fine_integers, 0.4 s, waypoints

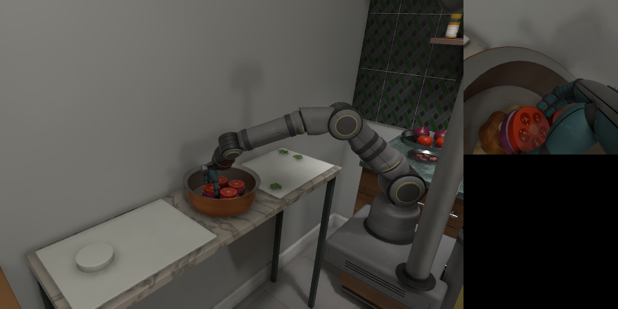R 547 290 59, 2 0 -100, 94 -35 2, 61, tips 12 2 104, 18 77 105, 3 76 105. Base. Camera -152 936 586, 63 -67 -40, -72 -69 2
54658,29012,5879,25698,17842,168,6146,1226,238,10436,1751,7660,10536,339,7629,10538,0,0,0

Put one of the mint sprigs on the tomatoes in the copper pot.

55088,27788,7788,25844,17616,158,5712,1271,494,10434,1748,7556,10533,324,7546,10537,-6,-11,1
